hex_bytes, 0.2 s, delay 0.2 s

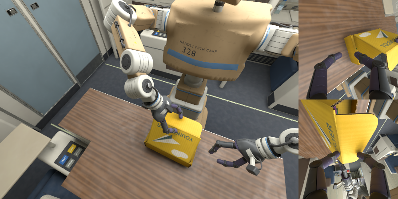R 93 499 227, 57 81 -12, 44 -17 88, 44, tips 0 -31 146, 0 30 146. L 236 555 113, -60 80 3, -63 -50 60, 32, tips 0 24 146, 0 -24 147. Base. Camera 683, -3 82 57, 100 4 0

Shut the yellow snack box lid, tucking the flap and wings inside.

7FB805802800800800A738008008008008008007FD8057FD80E7F57F0C05800800800800800800800800800
